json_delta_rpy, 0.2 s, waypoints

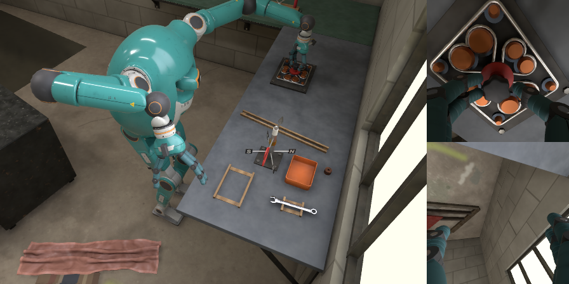R 367 -496 273, 41 -33 -85, 89 34 30, 126, tips 0 -75 146, 12 74 147, -12 74 147. L 508 517 66, 0 -1 -100, 72 -69 0, 39, tips 0 29 146, 12 -28 146, -12 -27 147. Base. Camera 660 -965 1075, -25 61 -75, 92 40 2

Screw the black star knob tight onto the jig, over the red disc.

{"right": {"position": {"x": 0.0, "y": 0.0, "z": -0.1}, "middle": {"middle_x": 0.0, "middle_y": -0.1, "middle_z": 0.0}}, "left": {"position": {"x": 0.6, "y": 0.7, "z": 0.0}, "rotation": {"roll": 0.2, "pitch": 0.7, "yaw": 28.0}, "thumb": {"thumb_x": 0.0, "thumb_y": -0.1, "thumb_z": 0.1}, "index": {"index_x": 0.0, "index_y": 0.3, "index_z": -0.1}, "middle": {"middle_x": 0.0, "middle_y": -0.2, "middle_z": 0.0}}}
